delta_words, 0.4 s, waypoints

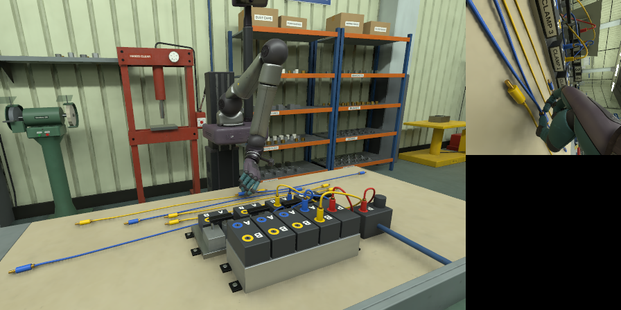R 26 377 865, -57 80 -21, 34 0 -94, 0, tips 18 38 106, 18 61 107, 6 44 63, -10 41 57, -22 41 52. Base. Camera 1212, -1 25 97, 100 3 0

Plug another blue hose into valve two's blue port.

R right 2 up 53 near 6 tipnear 2 cw 5 tipright 9t505528475i507470477m500501499r499501499l500500500 B499500500
